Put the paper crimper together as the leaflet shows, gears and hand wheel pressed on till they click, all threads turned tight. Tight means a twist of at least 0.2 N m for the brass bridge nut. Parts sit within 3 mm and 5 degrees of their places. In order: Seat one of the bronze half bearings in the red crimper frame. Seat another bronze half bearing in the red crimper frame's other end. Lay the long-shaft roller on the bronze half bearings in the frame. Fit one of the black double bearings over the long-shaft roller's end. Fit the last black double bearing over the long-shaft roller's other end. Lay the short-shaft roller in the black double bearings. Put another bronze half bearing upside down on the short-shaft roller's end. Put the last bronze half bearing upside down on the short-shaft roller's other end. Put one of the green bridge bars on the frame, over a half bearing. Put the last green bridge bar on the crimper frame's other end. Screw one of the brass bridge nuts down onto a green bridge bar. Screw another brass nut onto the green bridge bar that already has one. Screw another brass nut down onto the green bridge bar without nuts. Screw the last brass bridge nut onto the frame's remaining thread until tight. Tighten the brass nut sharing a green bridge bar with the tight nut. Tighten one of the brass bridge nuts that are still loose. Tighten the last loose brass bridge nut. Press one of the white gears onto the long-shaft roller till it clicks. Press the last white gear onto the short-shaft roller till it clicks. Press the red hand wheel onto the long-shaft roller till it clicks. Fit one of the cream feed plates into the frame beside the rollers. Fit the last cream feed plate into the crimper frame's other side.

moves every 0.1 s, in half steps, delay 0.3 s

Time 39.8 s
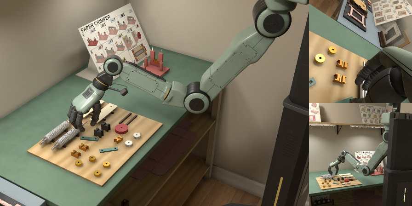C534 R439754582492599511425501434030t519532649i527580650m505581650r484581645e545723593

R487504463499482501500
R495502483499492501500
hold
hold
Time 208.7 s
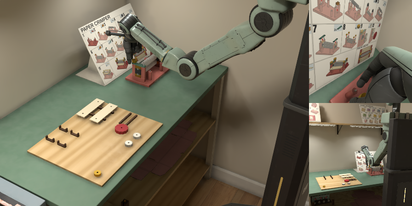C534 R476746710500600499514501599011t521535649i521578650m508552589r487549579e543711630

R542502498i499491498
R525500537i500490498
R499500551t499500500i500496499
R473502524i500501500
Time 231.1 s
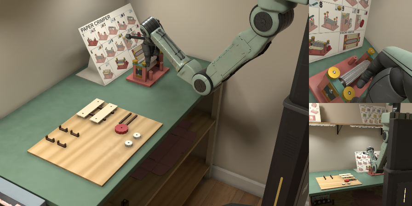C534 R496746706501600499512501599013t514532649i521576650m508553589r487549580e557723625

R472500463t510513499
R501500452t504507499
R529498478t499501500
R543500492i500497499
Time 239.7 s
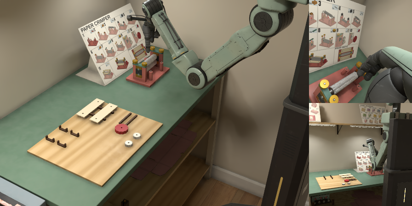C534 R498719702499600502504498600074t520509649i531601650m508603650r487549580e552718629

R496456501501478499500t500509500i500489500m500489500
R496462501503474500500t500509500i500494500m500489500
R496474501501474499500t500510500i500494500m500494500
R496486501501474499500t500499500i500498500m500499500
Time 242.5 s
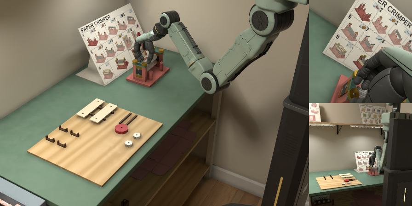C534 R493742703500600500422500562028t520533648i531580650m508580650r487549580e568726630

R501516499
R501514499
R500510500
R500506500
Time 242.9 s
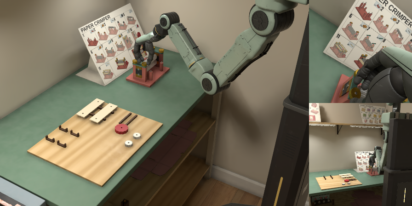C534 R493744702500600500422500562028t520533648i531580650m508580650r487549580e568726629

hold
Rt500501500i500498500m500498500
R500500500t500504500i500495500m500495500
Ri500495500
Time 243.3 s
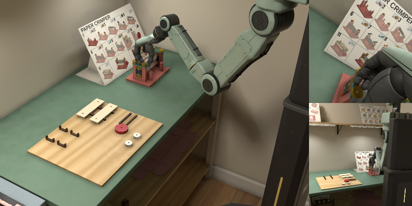C534 R493746702500600500422500562028t520533648i531580650m508580650r487549580e569727628

Rt500504500i500495500m500495500
Rt500504500i500495500m500495500
Rt500499500i500499500m500495500
Rt500507498i499496498m500497498r500500499
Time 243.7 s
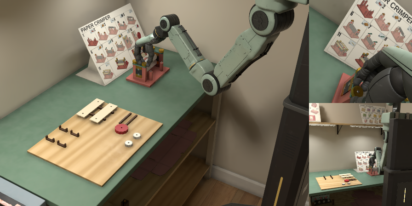C534 R493746702500600500422500562020t520536649i531575650m508575650r487549580e569727628

Rt502522493i498489496m500491495r500500497
Rt503529490i498486495m499488494r500500496
Rt503527490
R500500500500504500500t503527490i497486495m499487494r500500497
R499500499500522500500m500488495r500500497
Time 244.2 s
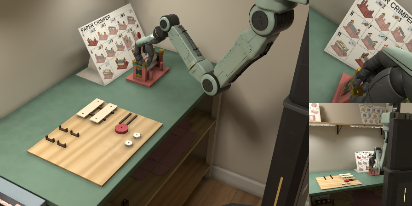C534 R493746702500600500422500562016t519538648i531573650m508573649r487549578e569727628

R500498497500542500500r500500497
R501498496500552500500r500501497
R501500496501552499500t506529488i497484494m500486493r500501497
R500500494501552499500t508533486i497482493m499483492r500501497
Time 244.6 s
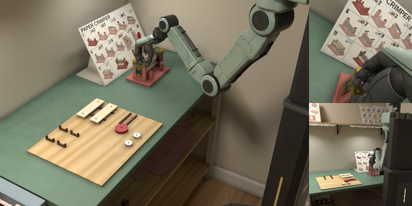C534 R493746702500600500433500574014t517539648i531573650m507572649r487549573e568728626

R500500494500554500500t509536484i496480492m499481491r500501497
R499498496500554500500r500501497
R499498499500552497500r500501498
R499498499500552497500t510534485r500501499
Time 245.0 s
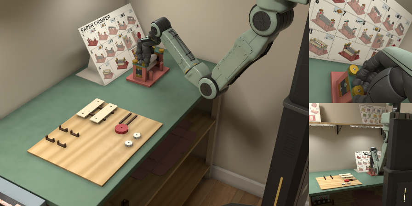C534 R493746702499600500467500595013t516541647i532573650m507573650r487550570e565728622

R499498499500554500500
R499498499500554500500
R500498497499552499500t512535484m500480490
R500500497499552499500
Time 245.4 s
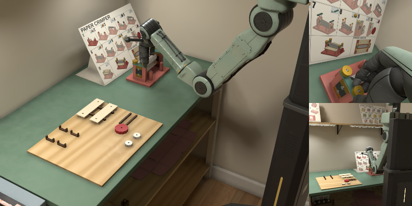C534 R493746702499600501507500600013t515540647i532572649m507574650r487551568e558724623

R500498497499550499500
R501498496499532499500
R503500497t509526490i497485495m500483492
R503500497500492500500t504509498i499495499m500494498
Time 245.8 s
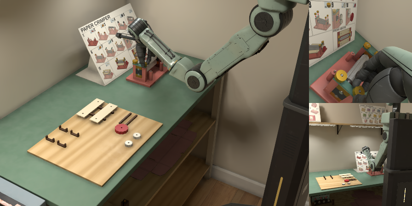C534 R492746702500600501543500590014t516541647i531572649m507575650r487551568e549718625

R504500499499478499500t501500500i499500500m500501500
R504500501499472499500t500499500i499500500
R504500501500470500500i499500500m500501500
R504500501499472501500t500500499i500500499m500501500
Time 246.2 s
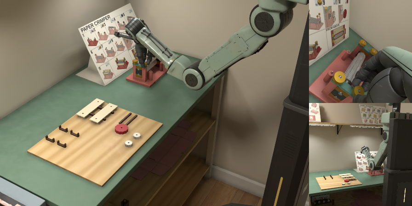C534 R493746702500600501540499592016t516540648i532573650m507576651r487551568e550719625

R504500501499476501500t500499499i500502499m500503500
R504500501500476500500t501495500i500505499m500505500r500499503
R501500501500470500500t502494501i499506500m501503500r500498507
R500500500500448500500t503494501r500497508
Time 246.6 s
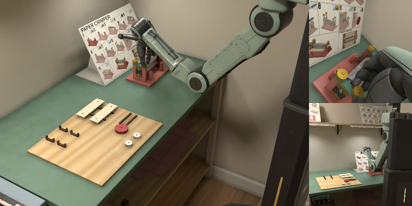C534 R493746702500600500520500598020t516537647i532575650m507577650r487551568e555722624

R501502499500430500500t502498501m501500499r500498508
R503500500500424500500i500500501
R501498501499422501500r500500503
R500500503499424501500i500499500
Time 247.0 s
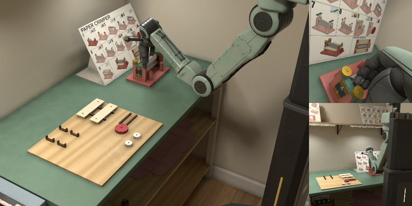C534 R493746702501600500490500599030t519531648i531581650m508581650r487549575e559725623

R500500503500428503500r500500501
R501500501500440503500
R501498501500468503500
Rt500503500i500497500m500498500
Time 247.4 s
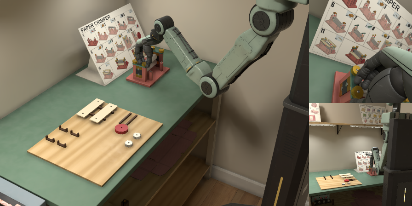C534 R493746702501600500432500573030t519531649i531580650m508581650r487548579e568727626

Rt500505500i500495500m500496500
Rm500496500
Rt500504500i500495500m500496500
Rt500499500i500495500m500496500
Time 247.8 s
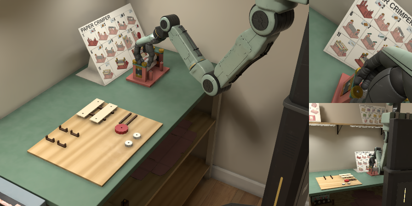C534 R493746702500600500422500562025t519534649i531577650m508579650r487548579e569727628

Ri500499500m500496500
Rm500496501
Ri500501499m500495500
Rt501511497i499493498m500496498r500500499
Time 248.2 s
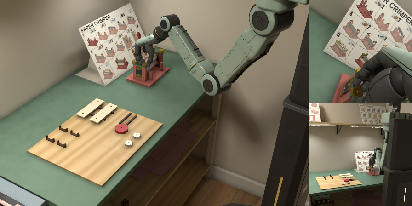C534 R493746703499600500422499563020t519535649i531574651m508574650r487548579e569727628

Rt503525492i498486496m499490494r500500497
Rt504536486i497481493m499485491r500500496
Rt503531488i497483494m499486493
Rt503527490i497485495m499488495r500500497
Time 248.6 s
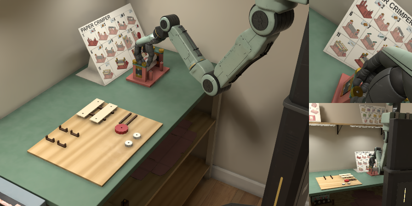C534 R493746703500600500422500563017t520537648i531573650m508572649r487548578e569727628

Rt503531488i497483494m499487494r500500497
R500498497500508500500t504534486i497481493m499485493r500500497
R500500497500528500500t503530489i497483494m500487494r500501497
R501500496500544497500t503527490i497484494m500488494r500501497
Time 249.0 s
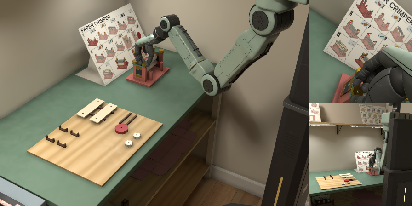C534 R493746702500600500422500563015t520538648i531573650m508571649r487548574e569727628

R501500496500550497500t505530488i497483493m499486493r500501497
R501500496500552500500t507533486i496481492m498482491r500501497
R503500494500554500500t509535485
R500498494500554500500t511534486i496481493r500501498
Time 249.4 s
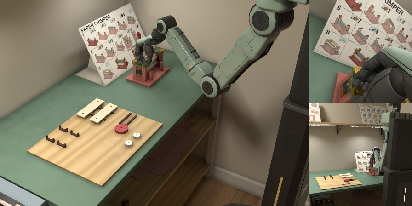C534 R493746702500600500439500579015t516539648i531572650m509573650r487549571e568728625

R500498497500554497500t513533486i496481492m501482491r500502499
R500498497500554497500
R500498497500554497500t518532486m500480490
R501498496499554499500
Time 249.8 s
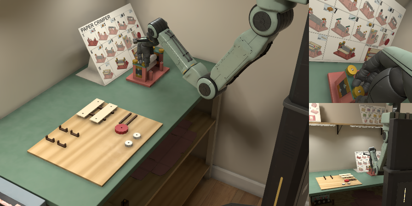C534 R493746702499600500479500598011t510542646i533570649m507574649r487551568e562727622

R501498496500554500500t521531487i495483493m498478490
R501498499499554499500
R501500499499556499500t523531487i494482492m499477489
R503502497500548497500
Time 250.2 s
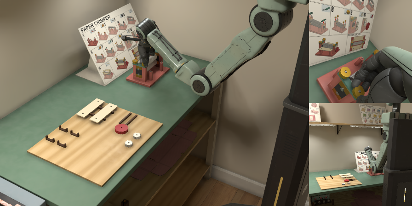C534 R492746702499600500518500598010t508543645i533569649m507575650r487552568e555723623

R501506499500526497500
R501512496497504497500t503522490i497487495m502485492
R504512496499488499500t502510496i499496498m502491495r500498504
R506512497499478499500t501492502i500507501m502502499r500496508
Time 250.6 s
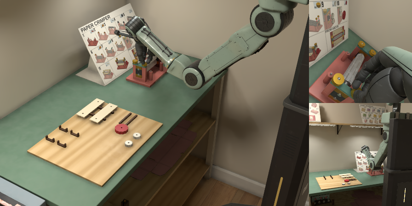C534 R492744702500600501547499588002t519549645i530567648m504572649r487552568e548717626

R506512500499472499500t500483504i501512502m502508501r500498507
R504512501499470499500t499481504i501513502m502509501r500499507
R503514500499472499500t498479504i500510501m502507501r500500506
R503514497499474499500t497479504i499503500
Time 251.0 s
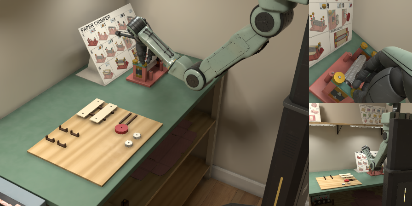C534 R493744702499600501536499593004t521548645i530570648m506573649r487549573e550719625

R501506501500474500500t499491502i499500500m501500500r500500502
R501498501500464500500t500502500i500498500
R501500499500444500500t501506499
R501500499500428500500
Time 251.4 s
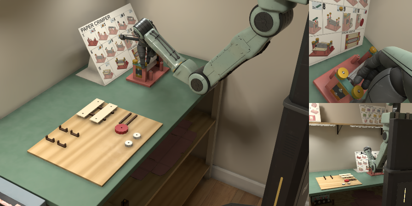C534 R493746702500600500513500599037t519525649i531581650m508581650r487548580e556723623

R501500501500422500500t500503500
R501500501499424501500
R501500501499426501500
R501498501500428503500
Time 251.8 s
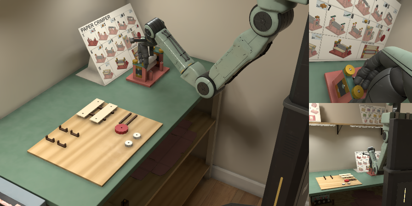C534 R493746702501600500463500593030t520531649i531580650m508581650r487548580e564727623

R501498501500448503500
R500498503499478501500t500501500i500499500
Rt500505500i500495500m500496500
R499500499t500506500i500494500m500495500
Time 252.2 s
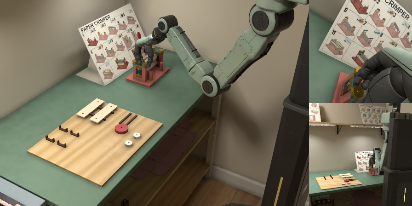C534 R493746702500600501423500564030t520532649i531580650m508581650r487548580e569727627

Rt500506500i500494500m500495500
Rt500501500i500494500m500495500
Ri500499500m500495500
Rt500500499m500495500
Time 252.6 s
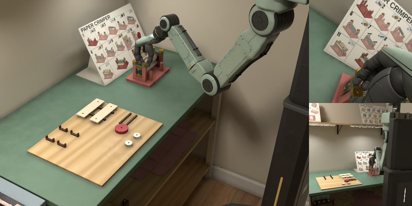C534 R493746702500600500422500563021t519536649i531575650m508577650r487548580e569727628

Rt501513497i499493498m500496498r500500499
Rt503527491i498486495m499491495r500500496
Rt503532489i497484495m499488494
Rt503530489m499488494r500500496
R500500500i497485495r500500497
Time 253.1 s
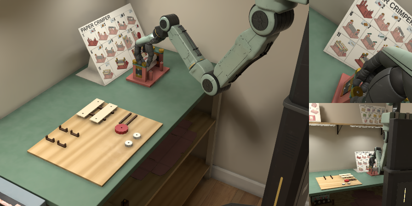C534 R493746702500600500422500563018t519536649i531573650m508573651r487548580e569727628

Ri497484494r500500497
Rr500500497
Rr500501497
hold
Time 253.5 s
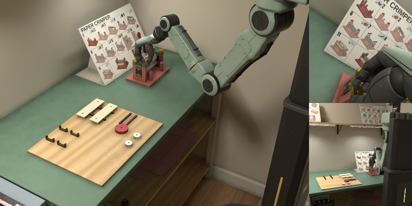C534 R493746702500600500422500563015t519539649i531573651m508573649r487549575e569727628

Rt504529489r500501497
hold
R500500500500512500500r500501497
R501500499500534500500
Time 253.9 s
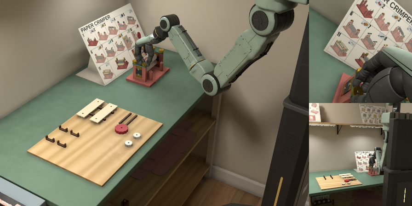C534 R493746702500600500422500563015t519539649i531572650m508573649r487549571e569727628

R500500497500548500500
R501500496501552499500t507528490r500501499
R501500496501552499500t510529489i497484494m500486494
R501500499501552499500t511533487i496482493m499483492
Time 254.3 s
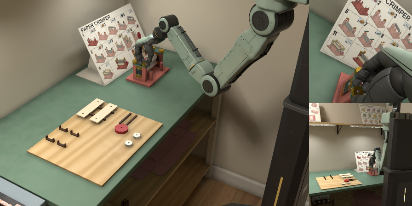C534 R493746702500600500430500572014t517539648i531572650m508573649r487550568e568727626

R501500499499552499500t511536485i496481492m499480491
R501500499499554499500t511537484i495481492m499478490
R503500500500554497500m499477489
R501500499501552499500t515536483i495481492
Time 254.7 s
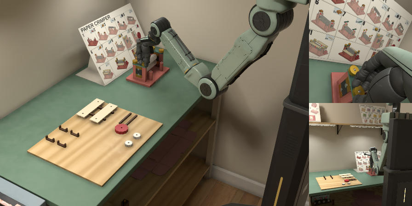C534 R493746701499600500468499595013t515541648i532571650m508576650r487551567e563727622

R501500499500552500500
R501500499499554499500t519536484
R503500500497554497500
R506502500499554499500t516534485m501475488
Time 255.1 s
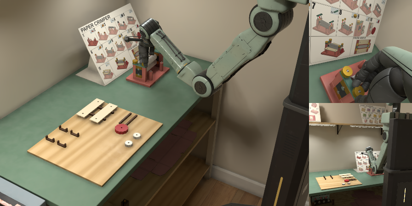C534 R492746702499600501502499600012t510542647i532570650m507575650r487551567e558725622

R507502499500542497500
Rt504529487i497487494m500476489
R509504489496498499500t495504499i499493498m497489496
R504502487497482500500t491485506i501499500m498505502
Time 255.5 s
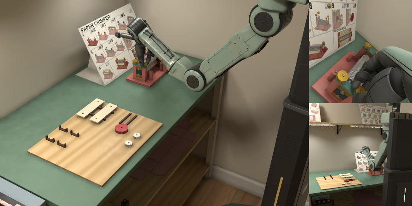C534 R491745703499600501544499590000t530554644i530563647m509577651r487551567e548717626

R503502489499472499500t490484506m499507502
R504502490499468499500t490484506i500498499m499507502
R506504494499470499500t491487504i499498498m499504500
R508508500499474499500t492491503i499499499m499503500
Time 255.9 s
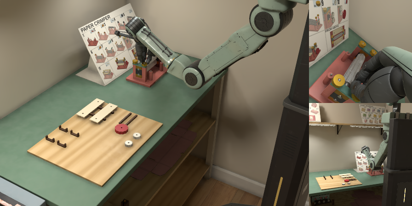C534 R492745703499600501540499592000t535559642i531569650m508574650r487551567e551719625

R506510500499482499500t492486502i499504499m500506500r500499501
Rt489482503i500510500m501505500r500498506
R506510500t487481502i500512500m501502499r500497508
R504504501499498499500t490487501i499511501m501499499r500497508
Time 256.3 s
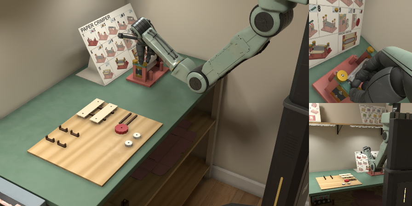C534 R492745702499600501522499597009t529547646i531570649m507580651r487551567e554722624

Rt499499500i499503501m501497499r500499506
R499498499i500502501m501499500r500500505
R497486500500492500500t504506500i500497500m500497500
R496468501500484500500t502504500i500499500
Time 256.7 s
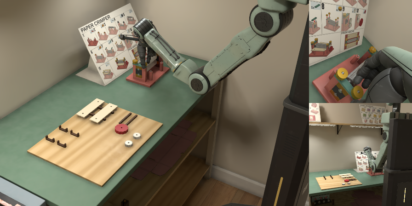C534 R493746702500600500519500598036t517528648i531582649m508584650r487548575e555722624

R490462507500474500500t502511498i499495499m500494498r500501498
R480468511499462501500t500501500i500498500m500499500r500501500
R471480516499456501500t501505499i500497499m500497499r500500499
R469494519500452500500t500495501i501501501m500502501r500500501
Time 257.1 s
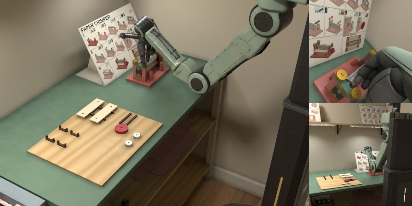C534 R493741703500600500510500599029t519532648i531581650m508580650r487548580e555722625

R469506519500454500500t500497501
R473516515500462500500r500500501
R480518511500470503500
R486516508500478503500
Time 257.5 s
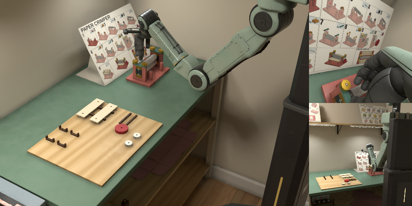C534 R487738706501600500481500598023t520536648i530579649m508578649r487549579e555721628

R491512506501488501500
R496506501501494501500
hold
hold
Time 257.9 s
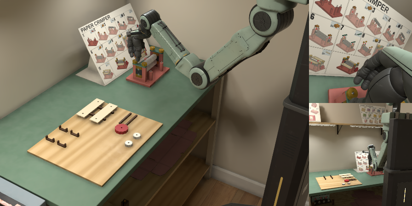C534 R482741709501600500457500590028t520533649i531580650m508580650r487549580e556720630

hold
R500506500
R501514499
R501518499
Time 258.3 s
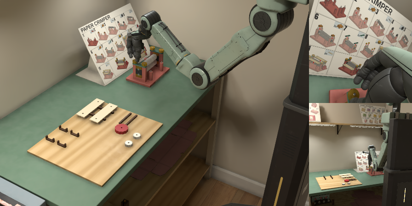C534 R482742709500600500455500589028t520533649i531580650m508580650r487549580e557720630

R500516500
R500512500
R501508499
R500506500
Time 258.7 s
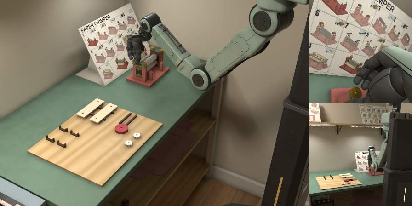C534 R482745709500600500455500589028t520533649i531580650m508580650r487549580e558721629

Rt500502500i500497500m500498500
Rt500506500i500494500m500495500
Ri500494500
R500502500t500506500i500493500m500495500
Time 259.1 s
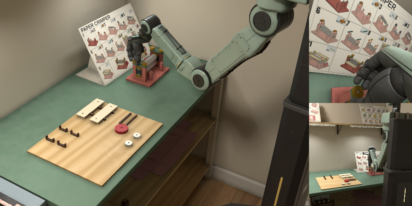C534 R482746709500600500455500589028t519533649i531580650m508579650r487549580e558721629

Rt500501500i500493500m500495500
Ri499498499m500495500
Rt501510497i499494498m500497498
Rt503526491i497488495m499491495r500500497
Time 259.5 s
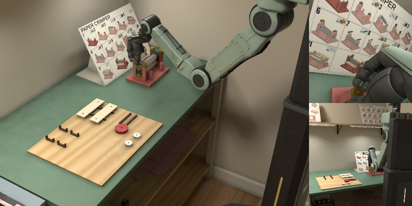C534 R482746709500600500455500589019t519536649i532573651m508574650r487549580e558721629

Rt505539484i497481493m499485492r500500496
Rt505540483i496479492m499483492
R500502500500504500500r500500497
R500502500500520500500m499483492r500500497
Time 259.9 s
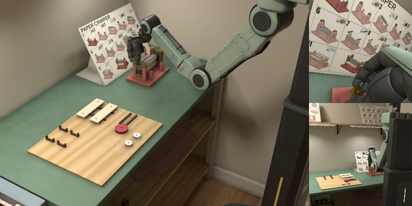C534 R482746708500600500455500589015t519538648i531572650m508572649r487549577e558721629

R500502497500538500500r500500497
R500502497499546499500r500501497
R499500496499546499500m499482491r500501497
R499500496500548500500
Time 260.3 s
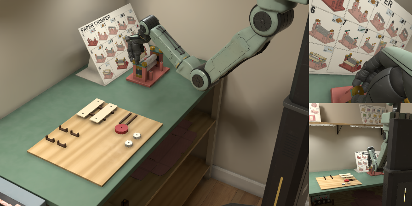C534 R482746708500600500469500595014t517539648i531572650m508573649r487549573e556721628

R499500496500548500500t510537484r500501497
R499500496499546499500
R499500496499546499500
R499500499499548499500t512536484i496479491m499480490r500501498
